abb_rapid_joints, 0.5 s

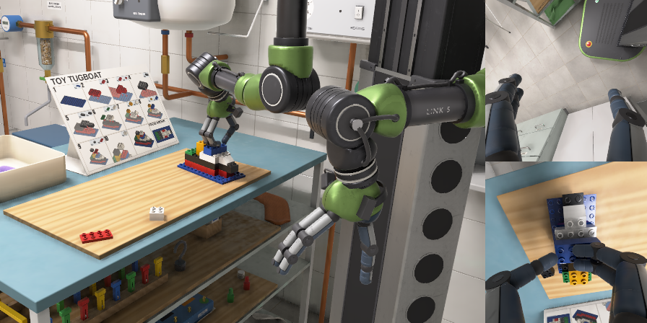R joints 70 -12 106 -39 -86 -101, 124 -543 95, 0 0 -100, 85 52 0, 20, tips 0 -20 129, 12 17 127, -12 17 128. L joints 1 -50 136 0 -109 -1, 148 223 140, 28 0 -96, -96 0 -28, 126, tips 0 75 145, 12 -74 147, -12 -74 147. Torso joints 725. Base. Camera 470 819 529, -28 -90 -32, -96 28 5
T_ROB_R: MoveAbsJ [70.0,-11.9,105.8,-39.0,-85.6,-101.2], vmax, fine, tool0;
T_ROB_R: g_MoveTo 19.5;
T_ROB_R: Set_thumb [0.0,-19.8,129.3];
T_ROB_R: Set_index [11.5,16.8,127.4];
T_ROB_R: Set_middle [-11.5,16.8,127.6];
T_ROB_L: MoveAbsJ [0.8,-50.3,135.9,-0.4,-109.4,-0.9], vmax, fine, tool0;
T_ROB_L: g_MoveTo 126.1;
T_ROB_L: Set_thumb [0.0,75.2,145.4];
T_ROB_L: Set_index [11.5,-74.1,146.5];
T_ROB_L: Set_middle [-11.5,-74.1,146.5];
Set_torso [724.6];
Set_base [0.0,0.0,0.0];

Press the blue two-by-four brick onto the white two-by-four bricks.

T_ROB_R: MoveAbsJ [70.1,-11.6,103.2,-39.3,-84.0,-99.9], vmax, fine, tool0;
T_ROB_R: g_MoveTo 16.2;
T_ROB_R: Set_thumb [0.0,-14.7,127.1];
T_ROB_R: Set_index [11.5,17.3,129.1];
T_ROB_R: Set_middle [-11.5,17.3,129.3];
T_ROB_L: MoveAbsJ [-0.6,-50.3,136.2,0.1,-109.7,0.6], vmax, fine, tool0;
Set_torso [723.2];
Set_base [0.0,-0.1,0.0];
